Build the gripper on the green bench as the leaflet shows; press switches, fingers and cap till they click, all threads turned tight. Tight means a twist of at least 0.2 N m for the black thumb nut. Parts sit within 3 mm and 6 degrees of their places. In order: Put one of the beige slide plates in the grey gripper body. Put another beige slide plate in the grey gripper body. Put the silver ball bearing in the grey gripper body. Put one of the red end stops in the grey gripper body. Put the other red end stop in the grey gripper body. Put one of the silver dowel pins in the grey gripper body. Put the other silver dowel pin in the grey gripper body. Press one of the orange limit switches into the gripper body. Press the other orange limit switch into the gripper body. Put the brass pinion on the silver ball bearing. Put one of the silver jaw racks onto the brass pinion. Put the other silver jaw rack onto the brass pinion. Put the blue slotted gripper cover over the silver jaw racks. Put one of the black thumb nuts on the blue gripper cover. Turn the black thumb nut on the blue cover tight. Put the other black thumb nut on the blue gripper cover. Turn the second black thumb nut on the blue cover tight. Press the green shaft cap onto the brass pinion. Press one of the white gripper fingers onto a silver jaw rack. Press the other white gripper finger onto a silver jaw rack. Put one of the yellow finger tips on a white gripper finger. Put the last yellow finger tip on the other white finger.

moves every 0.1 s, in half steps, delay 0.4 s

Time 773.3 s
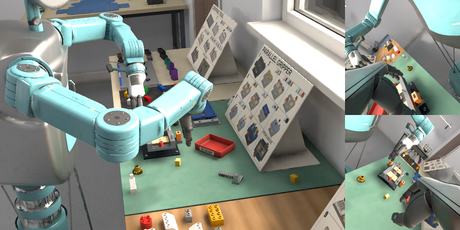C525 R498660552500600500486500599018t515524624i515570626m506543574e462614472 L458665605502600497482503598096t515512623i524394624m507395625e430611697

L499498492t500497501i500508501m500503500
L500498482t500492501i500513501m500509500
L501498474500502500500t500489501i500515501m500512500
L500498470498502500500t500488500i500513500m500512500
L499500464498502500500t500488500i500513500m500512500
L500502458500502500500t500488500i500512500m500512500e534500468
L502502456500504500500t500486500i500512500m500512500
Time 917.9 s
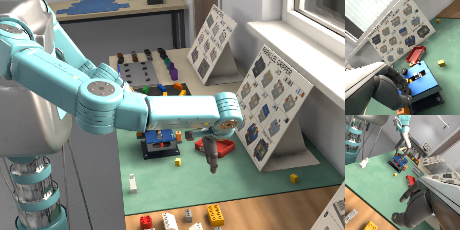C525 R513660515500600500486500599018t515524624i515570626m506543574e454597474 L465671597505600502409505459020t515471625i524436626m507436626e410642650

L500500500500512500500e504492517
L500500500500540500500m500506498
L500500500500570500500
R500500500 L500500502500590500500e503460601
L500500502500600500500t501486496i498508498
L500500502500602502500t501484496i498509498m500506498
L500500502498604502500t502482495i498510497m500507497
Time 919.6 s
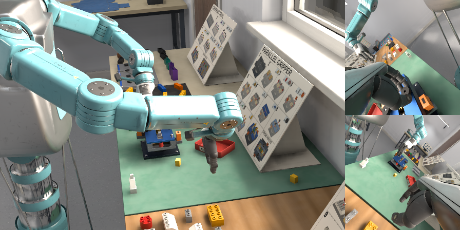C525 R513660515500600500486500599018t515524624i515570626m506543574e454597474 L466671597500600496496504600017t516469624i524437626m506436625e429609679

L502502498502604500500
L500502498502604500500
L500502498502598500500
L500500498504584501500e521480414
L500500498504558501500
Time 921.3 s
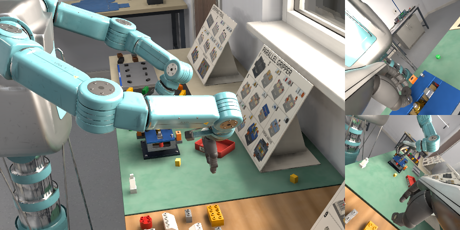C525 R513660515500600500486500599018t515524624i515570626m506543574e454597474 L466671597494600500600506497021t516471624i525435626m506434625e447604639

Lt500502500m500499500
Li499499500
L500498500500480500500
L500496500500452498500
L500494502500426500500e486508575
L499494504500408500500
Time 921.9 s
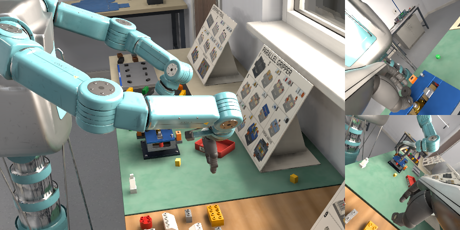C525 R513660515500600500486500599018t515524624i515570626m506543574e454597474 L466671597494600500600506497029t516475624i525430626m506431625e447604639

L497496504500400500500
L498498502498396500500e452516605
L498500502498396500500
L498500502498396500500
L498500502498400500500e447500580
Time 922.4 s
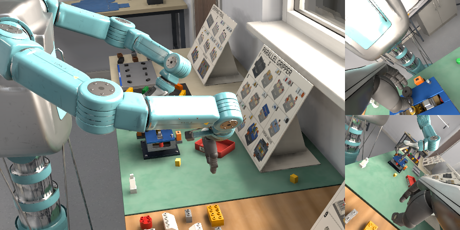C525 R513660515500600500486500599018t515524624i515570626m506543574e454597474 L466670597496600498585504553029t515475624i524431626m506431625e442607658

L498500502498404500500
L496500499498408500500e448520546
L495498495498410500500e429564521
L497498496498406498500e424588498
L500500500500400498500
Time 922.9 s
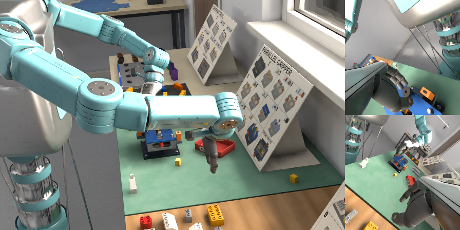C525 R513660515500600500486500599018t515524624i515570626m506543574e454597474 L466670598499600496507504600029t515475624i524431626m506431625e428608680

L502500500500396498500
L502498498500394498500
L500500498500394498500
L500502498500396498500
L500504498502398498500
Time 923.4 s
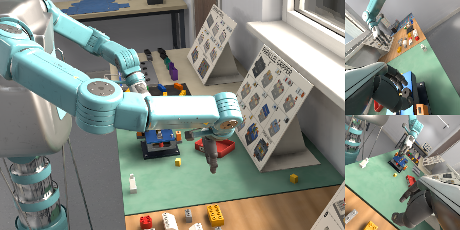C525 R513660515500600500486500599018t515524624i515570626m506543574e454597474 L465670597503600497428504570029t516475624i524431626m506431625e412627679

L498506498502408500500
L498508498502428500500e499522413
L498506498502460500500e504506452
L498502500502486500500
hold
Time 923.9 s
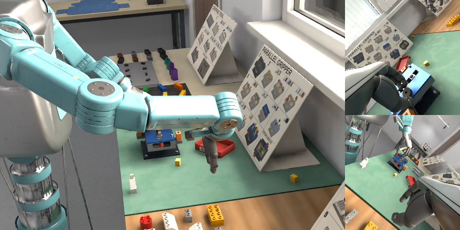C525 R513660515500600500486500599018t515524624i515570626m506543574e454597474 L466670597505600500402505483029t516475624i524431626m506431625e406643653

L500500500502500500500
L500500498
Lt500498500i500505499m500503500
Lt500496500i500506499m500505500
Li500506500
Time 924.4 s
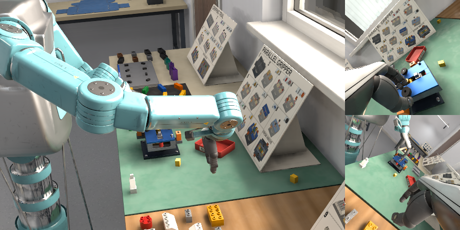C525 R513660515500600500486500599018t515524624i515570626m506543574e454597474 L465671597505600502409505458029t516475624i524431626m506431625e407644647

Lt499497500i500504500m500505500
Lt499497500i500499500m500499500
Lt500501501i500501500m500501500
Lt501494499i499505499m500504498
Lt501487496i499509498m500509497
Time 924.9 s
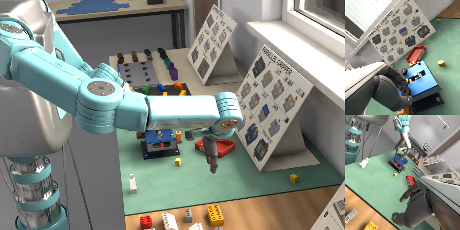C525 R513660515500600500486500599018t515524624i515570626m506543574e454597474 L465671597505600502409506458022t516472624i524436625m506435626e407644647

L500502500500506500500t502482494i499511497m499510496
L498502500500532500500t501483494
L500500502500562500500t501482494i498511496m500510496
L500500502500586500500t500489497i498508498m500507498
L500502502500598500500t501487496i498509497m500508497e510450608
L500502502500602502500t501484495m500509497
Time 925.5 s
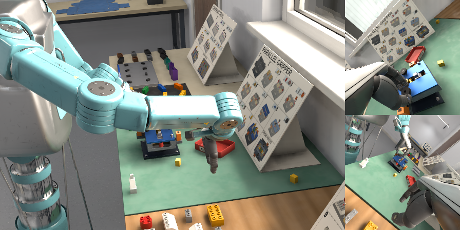C525 R513660515500600500486500599018t515524624i515570626m506543574e454597474 L465671597505600502406506467017t516469624i524437625m506436625e406644650

L500502502500604502500t501482494i499510497
L500502502500606502500
L500502502500604502500
L500504502498596502500m499510496
L502504502498592502500
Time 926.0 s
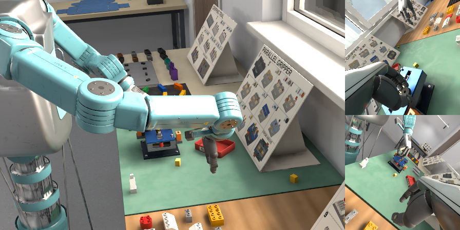C525 R513660515500600500486500599018t515524624i515570626m506543574e454597474 L465671597505600498414505551017t515470624i524438625m506437625e410631676

L504504503500590502500
L504502503500592502500
L504502501500598502500
L504504501500602500500
L504502499500604500500
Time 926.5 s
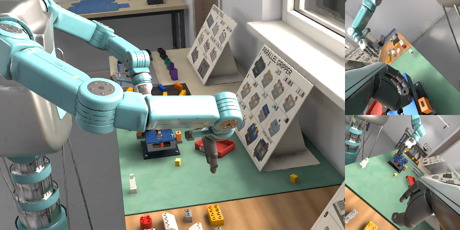C525 R513660515500600500486500599018t515524624i515570626m506543574e454597474 L465671597501600495486505599017t515470624i525439625m506437625e424614681

L504502499502604500500
L502504498502604500500
L502502498502604500500
L502502498502598500500
L503502496502586498500
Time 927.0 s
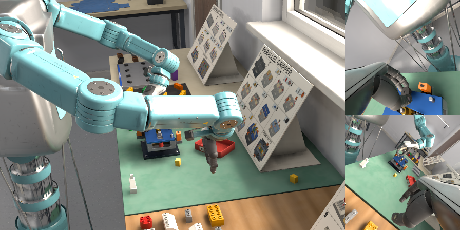C525 R513660515500600500486500599018t515524624i515570626m506543574e454597474 L466671597496600495570506571017t516470624i525438625m506437625e438611662

L502502498502558498500e515482446
L502502498502526498500
hold
Li497511497m500509497
L502502498502500500500t500483495m500508497
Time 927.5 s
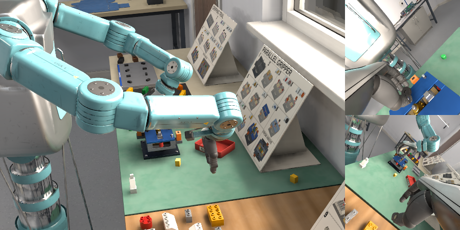C525 R513660515500600500486500599018t515524624i515570626m506543574e454597474 L466671597494600499600506500017t516470624i525438625m506437625e446606641

Lt500492498i499505499m500504499
Lt500501500i501500500m500501500
L500502498i501499500m500499500
Lt500502500i500499500
Lt500502500i500498499m500498499
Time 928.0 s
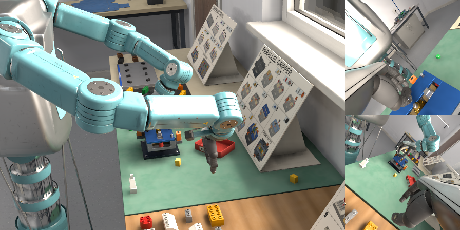C525 R513660515500600500486500599018t515524624i515570626m506543574e454597474 L466671597494600500600506497018t516470624i524437626m506437625e446605639

Lt500503500i500497499m500497499
Lt500504500i500496500m500496500
Lt500502500i500497500
Lt499501500i499497500
hold
L500498500500482500500t499501500i499499500
L500496500500452500500
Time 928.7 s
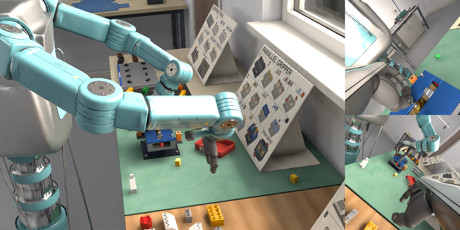C525 R513660515500600500486500599018t515524624i515570626m506543574e454597474 L466671597495600500600505497027t516475624i525432626m506432625e446606639

L499496504500426500500
L499494504500408500500
L500496502500398500500e462518602
L498498502498396500500
L498500502498396500500
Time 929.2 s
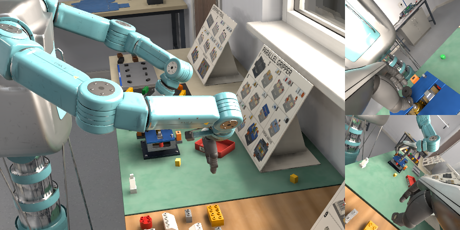C525 R513660515500600500486500599018t515524624i515570626m506543574e454597474 L466670597495600499598505520030t515475624i524430625m506431625e444608647

L498500502498396500500
L498498502498398500500e443504579
L496500499498400500500e443508565
L496500497498402500500e430542539
L496498497498402498500e416576509
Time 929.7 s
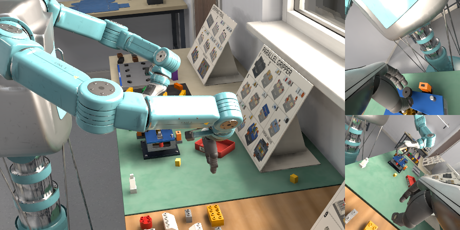C525 R513660515500600500486500599018t515524624i515570626m506543574e454597474 L466670597498600496542504591030t515476624i524430625m506431625e431613673

L498500500500400498500
L500500498500398498500e435576469
L503498496498396498500
L502498498500394498500
L500498498502394498500
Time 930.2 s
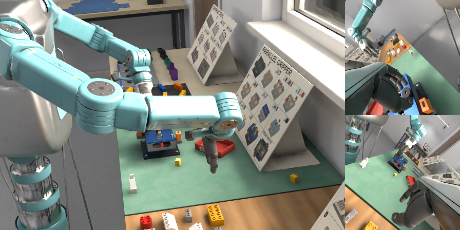C525 R513660515500600500486500599018t515524624i515570626m506543574e454597474 L465670597502600496454504588030t515476624i524430625m506431625e413624680

L500502498502396498500
L498504498502402498500e490540392
L498508498502412498500e506522408
L498506498502436500500e509510431
L498504498502468500500
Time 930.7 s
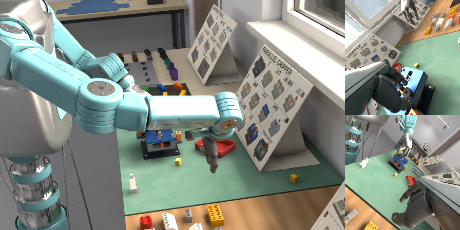C525 R513660515500600500486500599018t515524624i515570626m506543574e454597474 L465670597504600499401505513030t515476624i524430625m506431625e403643660

hold
hold
hold
Lt500496500i500505500m500505500
hold
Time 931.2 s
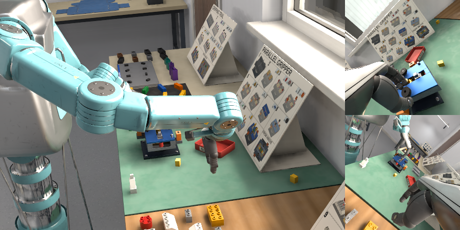C525 R513660515500600500486500599018t515524624i515570626m506543574e454597474 L465671597505600501409505458030t515476624i524430625m506431625e403646645

Li500505500m500505500
Lt500497501i500505500m500500499
L500500500i500501500m500499500
Lt500496501
Lt500498499i500503499m500502499
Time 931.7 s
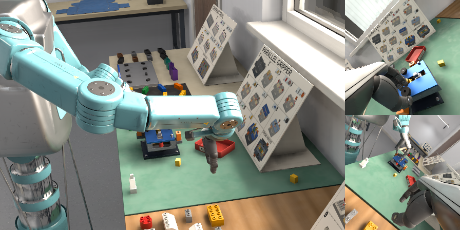C525 R513660515500600500486500599018t515524624i515570626m506543574e454597474 L465671597505600502409505458023t515472624i524435626m506434626e403646645

Lt500491497i499508498m500505498
Lt501484494i498511497m500509497
Lt501481494i498512497m500509497
L500500500500514500500
L500500502500542500500
L500500502500570500500
L500500502500590500500e508466604
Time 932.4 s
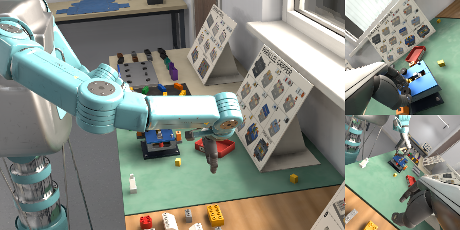C525 R513660515500600500486500599018t515524624i515570626m506543574e454597474 L465671597505600502409505458018t516469624i524437626m506435625e404646645

L500502502500600500500
L499502504500604500500
L501502504500604500500
L502502502500604502500
L502502502500604502500
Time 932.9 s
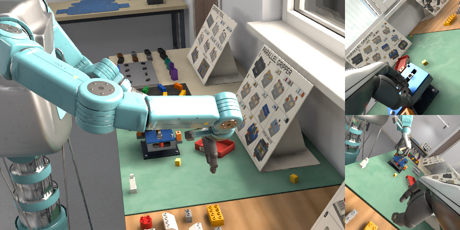C525 R513660515500600500486500599018t515524624i515570626m506543574e454597474 L465671597505600499402505521017t515469624i524438626m506436625e405639666

L504502503500600502500
L504502503500598502500
L506502503498598502500
L506502501498600502500
L506502501500602500500
